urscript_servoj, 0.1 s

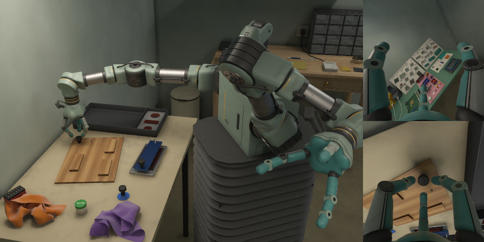R joints 91 33 -103 31 -111 102 -49, 641 -439 61, 0 0 -100, -97 -26 0, 40, tips 0 -28 147, 24 14 146, -24 14 146. L joints 145 13 65 133 60 144 83, 245 601 480, 87 49 -7, 48 -87 -13, 142, tips 0 82 147, 71 -41 147, -71 -41 147. Torso joints 295. Base. Camera 601 1049 915, -25 -83 -49, -96 29 -2
servoj([1.5910, 0.5834, -1.7899, 0.5382, -1.9355, 1.7736, -0.8637]) # right
rq_move(184) # right
set_thumb([0.000, -0.028, 0.147]) # right
set_index([0.024, 0.014, 0.146]) # right
set_middle([-0.024, 0.014, 0.146]) # right
servoj([2.5252, 0.2251, 1.1363, 2.3186, 1.0435, 2.5050, 1.4524]) # left
rq_move(0) # left
set_thumb([0.000, 0.082, 0.147]) # left
set_index([0.071, -0.041, 0.147]) # left
set_middle([-0.071, -0.041, 0.147]) # left
set_torso([0.295])
set_base([0.000, 0.000, 0.0000])

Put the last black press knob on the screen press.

servoj([1.5671, 0.5726, -1.7871, 0.5190, -1.9297, 1.7615, -0.8747]) # right
set_base([0.000, 0.000, 0.0003])
